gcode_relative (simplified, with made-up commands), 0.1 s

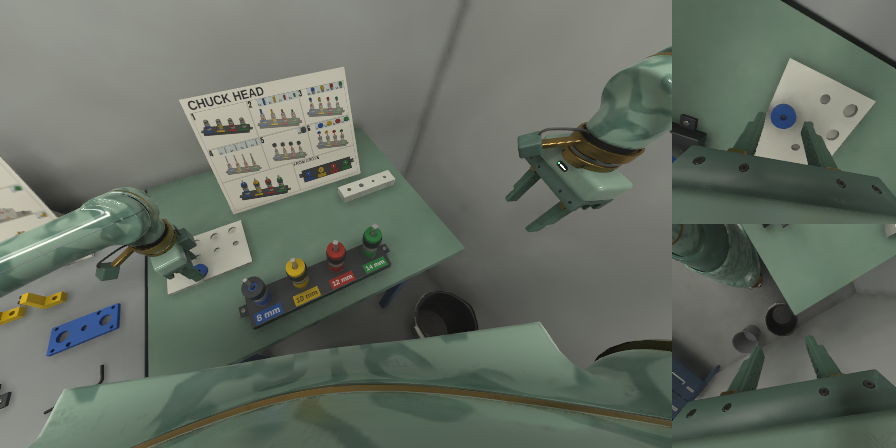R 321 -378 216, 0 0 -100, 100 -1 0, 58. L 367 300 45, 1 1 -100, 87 49 1, 51. Base. Camera 122 -9 541, 54 -7 -84, -12 -99 0

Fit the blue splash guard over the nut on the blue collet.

T2 G91 G1 X-0.2 Y0.1 Z-5.6
